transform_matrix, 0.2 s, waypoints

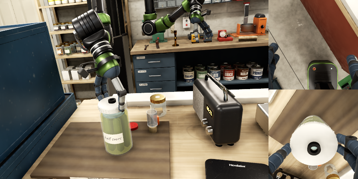R 501 -616 1086, -1 0 -100, -98 21 1, 81, tips 0 -48 145, 12 49 146, -12 50 146. L 460 182 1132, 39 -3 -92, -9 -100 0, 126, tips 0 75 145, 12 -74 147, -12 -74 147. Base. Camera 948 -1011 1367, -61 69 -39, 77 63 -10
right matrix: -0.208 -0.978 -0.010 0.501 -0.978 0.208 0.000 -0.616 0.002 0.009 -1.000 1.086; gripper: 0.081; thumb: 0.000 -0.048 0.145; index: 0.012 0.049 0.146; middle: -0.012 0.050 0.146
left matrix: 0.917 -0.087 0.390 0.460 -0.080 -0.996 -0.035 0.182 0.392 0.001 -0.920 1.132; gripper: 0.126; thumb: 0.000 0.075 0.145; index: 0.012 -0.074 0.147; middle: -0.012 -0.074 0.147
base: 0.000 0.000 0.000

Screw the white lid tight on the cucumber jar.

right matrix: -0.550 -0.835 0.004 0.502 -0.835 0.550 -0.003 -0.615 0.000 -0.005 -1.000 1.075; gripper: 0.066; thumb: 0.000 -0.011 0.138; index: 0.012 0.018 0.143; middle: -0.012 0.018 0.143
left matrix: 0.917 -0.088 0.390 0.461 -0.081 -0.996 -0.034 0.181 0.391 0.000 -0.920 1.132
